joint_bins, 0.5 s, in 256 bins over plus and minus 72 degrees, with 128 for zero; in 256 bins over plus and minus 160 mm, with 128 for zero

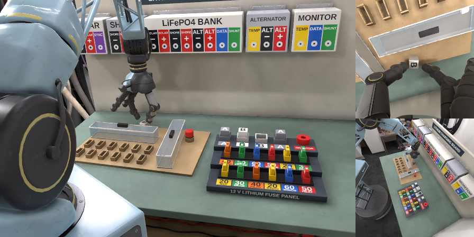R joints -31 48 12 91 -11 42 -52, 629 470 70, -1 3 -100, -15 99 3, 35, tips 0 -30 176, 30 125 157, 0 28 178, -30 122 159. Torso joints 495. Camera -12 -388 527, 63 66 -41, 70 -71 -6

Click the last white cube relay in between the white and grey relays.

128 131 128 128 126 126 125 60 128 128 128 128 128 128 128 128 128 128 128 128 128
